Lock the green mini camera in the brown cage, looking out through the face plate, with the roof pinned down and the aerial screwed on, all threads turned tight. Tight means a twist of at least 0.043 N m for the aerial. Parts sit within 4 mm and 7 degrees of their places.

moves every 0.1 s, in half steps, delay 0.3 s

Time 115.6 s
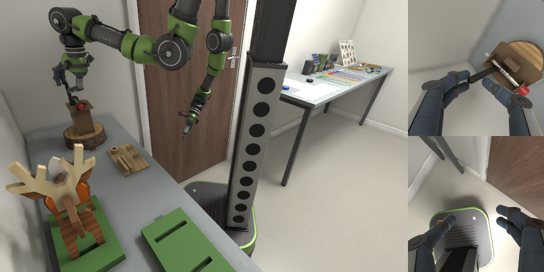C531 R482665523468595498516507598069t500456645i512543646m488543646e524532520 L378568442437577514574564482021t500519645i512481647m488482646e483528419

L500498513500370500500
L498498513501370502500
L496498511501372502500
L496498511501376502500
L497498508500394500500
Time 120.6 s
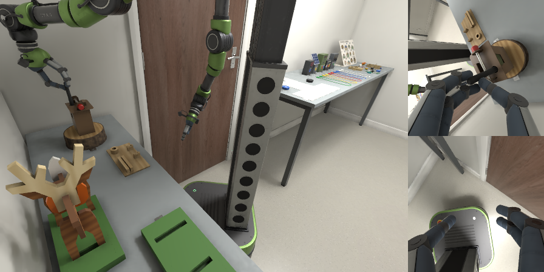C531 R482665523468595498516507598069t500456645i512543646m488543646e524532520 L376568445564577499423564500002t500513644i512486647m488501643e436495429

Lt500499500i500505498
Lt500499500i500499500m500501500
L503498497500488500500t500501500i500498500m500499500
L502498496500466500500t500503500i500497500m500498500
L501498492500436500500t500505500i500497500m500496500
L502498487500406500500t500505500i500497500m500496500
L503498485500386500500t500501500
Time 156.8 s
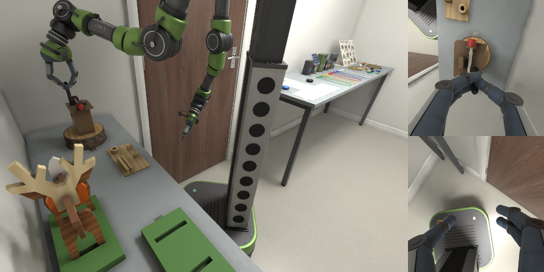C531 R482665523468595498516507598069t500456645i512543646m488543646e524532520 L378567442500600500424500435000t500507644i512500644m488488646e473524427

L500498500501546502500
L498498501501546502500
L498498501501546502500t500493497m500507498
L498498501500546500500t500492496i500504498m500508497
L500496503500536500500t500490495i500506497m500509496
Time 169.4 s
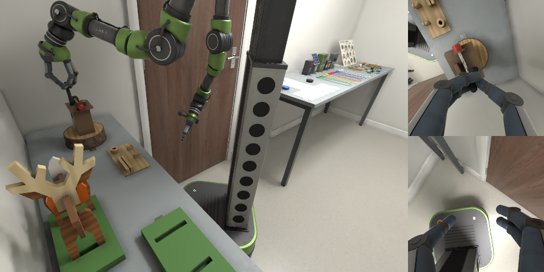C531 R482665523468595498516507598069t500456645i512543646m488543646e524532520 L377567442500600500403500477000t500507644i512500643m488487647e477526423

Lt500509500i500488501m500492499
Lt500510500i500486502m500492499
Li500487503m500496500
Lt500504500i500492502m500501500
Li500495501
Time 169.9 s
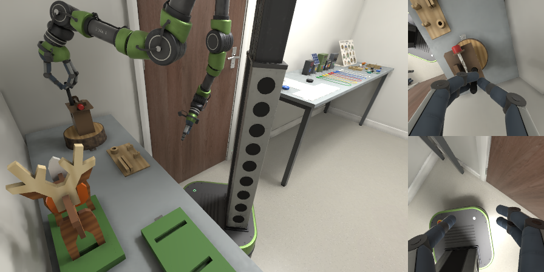C531 R482665523468595498516507598069t500456645i512543646m488543646e524532520 L377567441500600500403500477007t500513645i512495643m488482647e477526423

Lt500501501m500502500
hold
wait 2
L503476500t500504500i500495500m500496500
L506456500500500503500t500508499i500491500m500492500
L526438493502498514500t500508499
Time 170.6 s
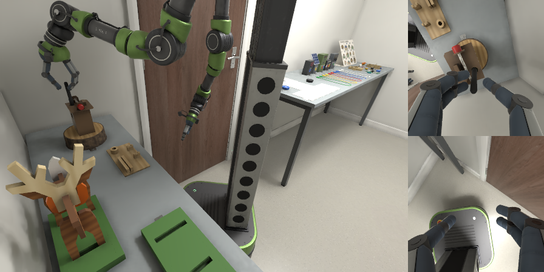C531 R482665523468595498516507598069t500456645i512543646m488543646e524532520 L377567441500600500403500477023t500521646i512481646m488480646e477526423

L552438484502498530500t500505500
L582444479505500543500
L601450479509502547500
L606458479510502542500
L599466483510502533500
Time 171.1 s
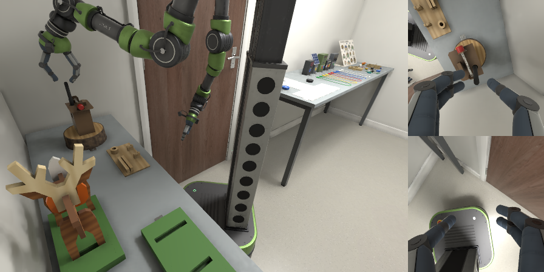C531 R482665523468595498516507598069t500456645i512543646m488543646e524532520 L382557440488599501403489476040t500529645i512472646m488472646e489530420

L577476489507502520500
L554484493505500512500
L530490495
L514496498500500503500
hold
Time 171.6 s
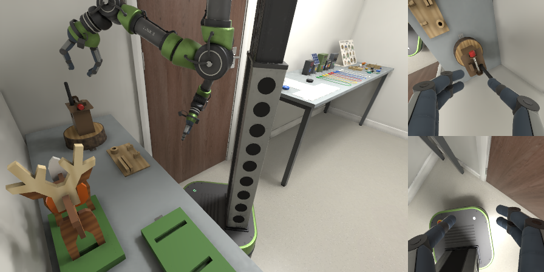C531 R483665522468595498516507598069t500456645i512543646m488543646e524532520 L402549436463592508409465476040t500529645i512472646m488472646e517532412

hold
hold
hold
hold
L500500500
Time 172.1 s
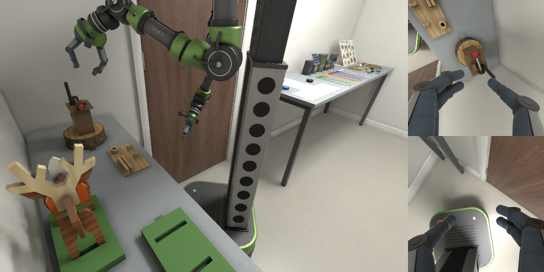C531 R482665523468595498516507598069t500456645i512543646m488543646e524532520 L404548436461592508410464476040t500529645i512472646m488472646e520532411

hold
L501500502
hold
hold
hold
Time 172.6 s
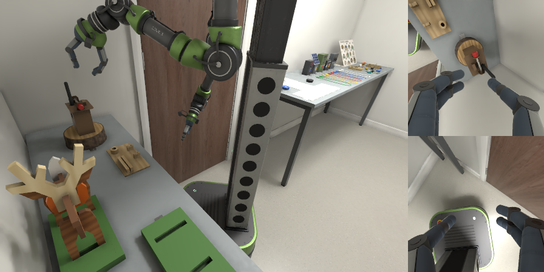C531 R482665523468595498516507598069t500456645i512543646m488543646e524532520 L404548436461592508410464476040t500529645i512472646m488472646e519532411

hold
hold
hold
hold
hold
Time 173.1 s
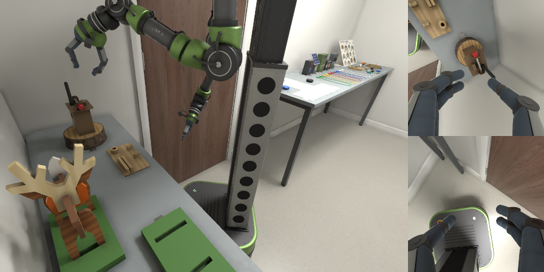C531 R482665523468595498516507598069t500456645i512543646m488543646e524532520 L404548436461592508410464476040t500529645i512472646m488472646e519532411

done
